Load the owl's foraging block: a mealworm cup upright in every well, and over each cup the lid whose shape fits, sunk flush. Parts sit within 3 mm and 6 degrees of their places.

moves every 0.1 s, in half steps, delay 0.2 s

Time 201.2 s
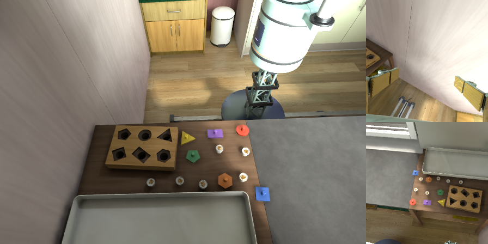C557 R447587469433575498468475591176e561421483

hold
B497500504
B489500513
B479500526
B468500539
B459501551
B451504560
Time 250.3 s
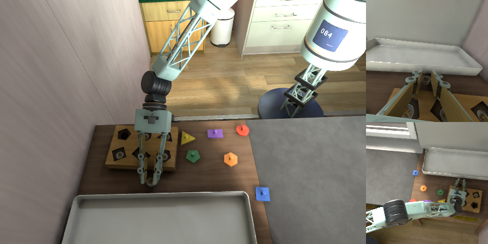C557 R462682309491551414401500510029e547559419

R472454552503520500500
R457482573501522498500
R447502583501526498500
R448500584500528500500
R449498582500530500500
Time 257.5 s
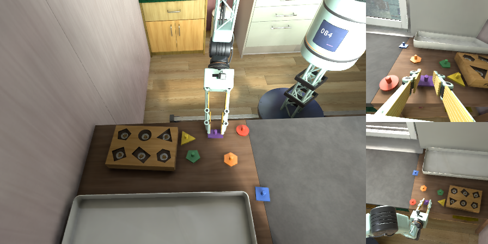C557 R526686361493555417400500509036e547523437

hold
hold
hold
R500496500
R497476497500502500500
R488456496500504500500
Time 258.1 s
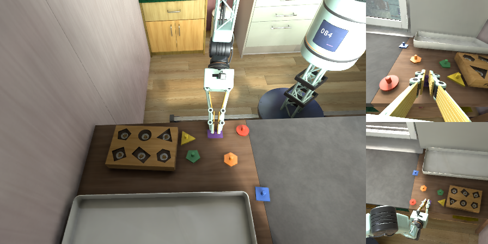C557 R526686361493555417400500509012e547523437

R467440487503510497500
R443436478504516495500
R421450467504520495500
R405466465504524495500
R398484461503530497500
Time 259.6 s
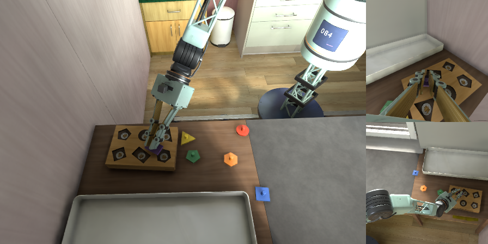C557 R462670337458565436423512563012e556517421

R472512487500508503500
R487510494
hold
R500504500500502500500
hold
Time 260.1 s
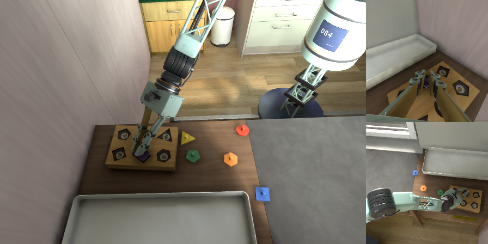C557 R452672333453565441428511569012e556524417

hold
hold
hold
R502508501
R502514501499500502500
R497512500
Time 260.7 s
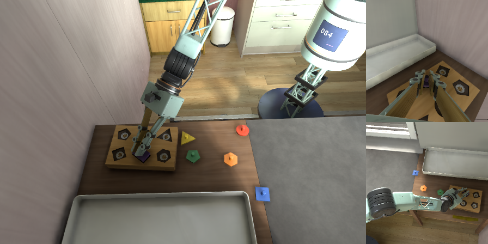C557 R452673333452565441429511570012e556524417

R493504499
R493502499
R496504499499500502500
R501506498498500512500
R506510499498500519500
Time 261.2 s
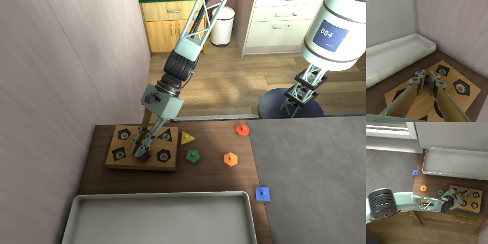C557 R451675333452565441429511569012e555526417

R508512499498500522500
R507510501498502522500
R504508501499502514500
R502504501
hold
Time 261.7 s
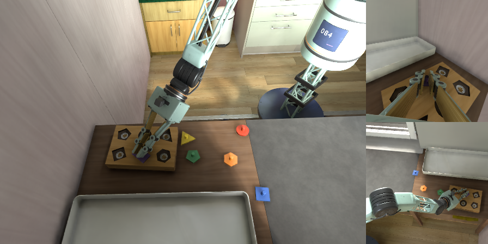C557 R453677333443556439428501569012e555530414

hold
R500502500501500498531
hold
hold
hold
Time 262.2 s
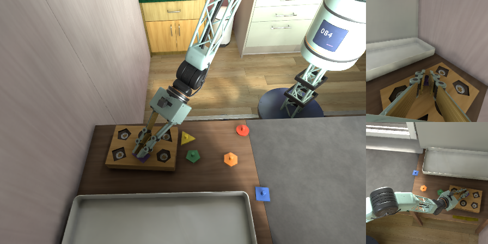C557 R453677333442554440428500570012e555530414

hold
hold
hold
hold
R503488500500498500500
R506468499499496502500
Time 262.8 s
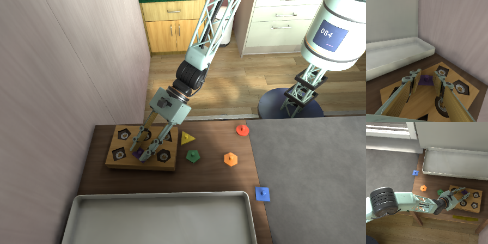C557 R453678333442555440428500570043e555530414

R522458502500490500500
R551464507500482500500
R571478511498474499500
R584492511498468499500
R587500510498464499500
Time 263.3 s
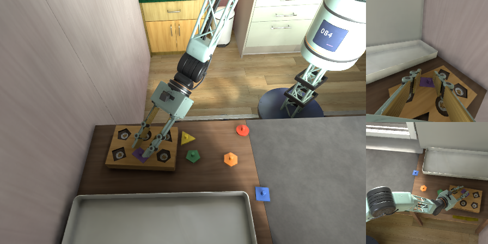C557 R458670333445554436424499564043e557522416

R588502509498462499500
R585502509498460496500
R582504509498460496500
R584504511497460497500
R589504510497460497500
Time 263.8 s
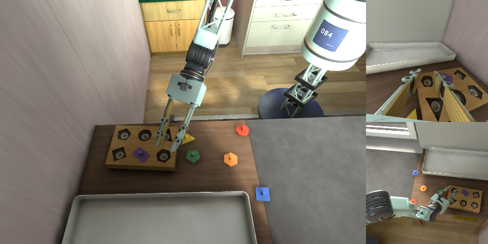C557 R481669336466554423408499540043e555517424

R578518509498464496500
R552540506500470497500
R526552503500478497500
R512542502498486496500
R503522503498492499500
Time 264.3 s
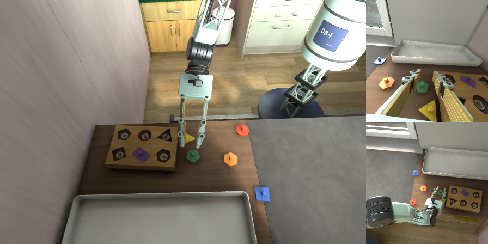C557 R501672339490554416401499511043e552519428

R502510501
R500504500
hold
hold
hold
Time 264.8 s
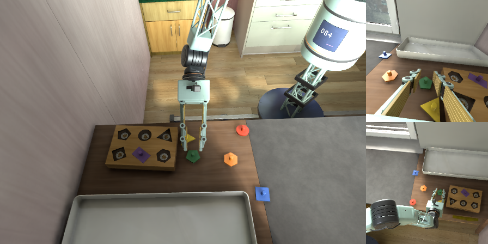C557 R502679339497553415400500504043e549526429

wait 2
R499520492
R500538484
R500540484
R499522492
R500510497
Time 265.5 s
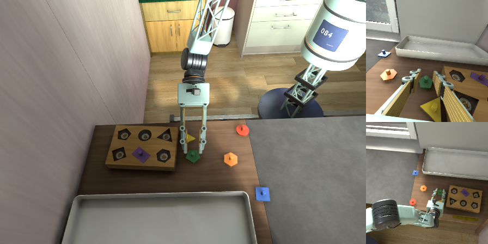C557 R502683337497553415400500503043e548530428

hold
hold
hold
R500500500500500500464
hold
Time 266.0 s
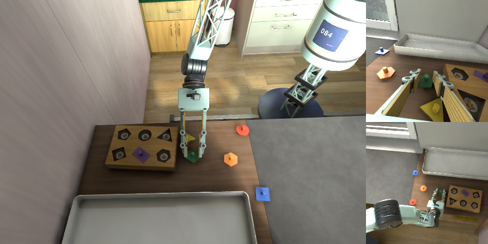C557 R502686336497553415400500504043e548533427

hold
hold
hold
hold
hold
